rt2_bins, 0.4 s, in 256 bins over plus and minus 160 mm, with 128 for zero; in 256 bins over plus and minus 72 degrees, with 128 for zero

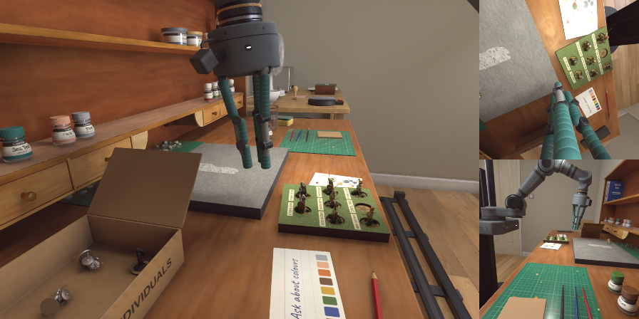R 591 37 98, -12 -2 -99, -92 -37 12, 21. Base. Camera 489 464 245, 28 -90 -32, -96 -29 -2

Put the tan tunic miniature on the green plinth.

0 155 122 127 125 123 188 213 128 128 128
